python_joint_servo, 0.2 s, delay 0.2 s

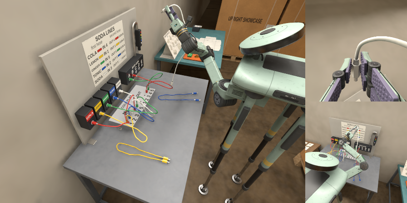R joints 47 112 -43 119 4 -95 -88, 666 15 685, 75 -33 57, -2 -88 -48, 17. Torso joints 618. Base. Camera 170 938 915, 41 -62 -66, -84 -55 -1
arm.servo_j([0.822, 1.947, -0.756, 2.072, 0.063, -1.649, -1.543])
arm.gripper.move(0.017)
torso.move(0.618)
base.move(0.000, 0.000, 0.000)

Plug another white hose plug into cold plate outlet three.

arm.servo_j([0.822, 1.947, -0.756, 2.072, 0.064, -1.649, -1.545])
arm.gripper.move(0.000)
